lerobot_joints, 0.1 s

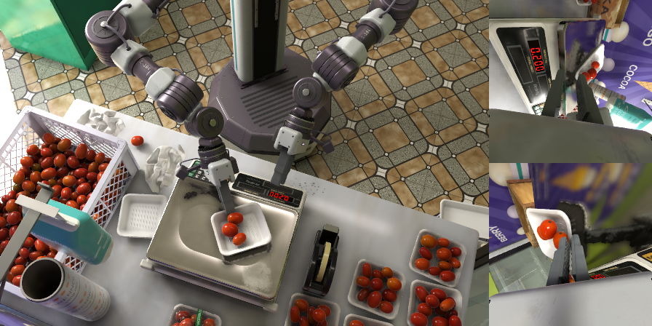R joints 77 70 -81 100 -41 -30 14, 649 -438 125, 76 -8 -64, -65 -5 -76, 7. L joints 84 -14 -86 59 -37 -24 -2, 638 -312 152, 53 -61 -59, 26 -55 80, 22. Torso joints 607. Camera 994 -534 1156, -40 16 -90, 41 91 -2
{"right_j1.pos": 77.2, "right_j2.pos": 69.7, "right_j3.pos": -81.2, "right_j4.pos": 99.8, "right_j5.pos": -41.2, "right_j6.pos": -30.3, "right_j7.pos": 13.6, "right_grip.pos": 7, "left_j1.pos": 83.6, "left_j2.pos": -14.1, "left_j3.pos": -86.4, "left_j4.pos": 58.7, "left_j5.pos": -36.9, "left_j6.pos": -23.8, "left_j7.pos": -2.1, "left_grip.pos": 21, "t1.pos": 606.6}

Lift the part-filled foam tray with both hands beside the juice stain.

{"right_j1.pos": 76.5, "right_j2.pos": 70.2, "right_j3.pos": -81.0, "right_j4.pos": 99.7, "right_j5.pos": -38.3, "right_j6.pos": -23.0, "right_j7.pos": 5.8, "right_grip.pos": 8, "left_j1.pos": 83.6, "left_j2.pos": -14.1, "left_j3.pos": -86.4, "left_j4.pos": 58.7, "left_j5.pos": -36.8, "left_j6.pos": -23.8, "left_j7.pos": -2.1, "left_grip.pos": 21, "t1.pos": 606.6}
